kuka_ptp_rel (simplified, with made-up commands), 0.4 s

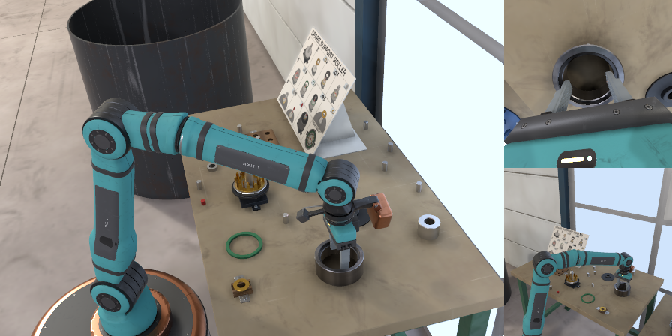R joints 28 9 96 0 75 -28, 660 -321 49, 0 0 -100, 0 100 0, 64. Base. Camera 344 -1288 1063, 10 80 -59, 98 -20 -10

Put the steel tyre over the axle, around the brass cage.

PTP_REL {A1 0.01, A2 0.03, A3 -0.07, A4 0.00, A5 0.19, A6 0.00}
GRIP(78.0)
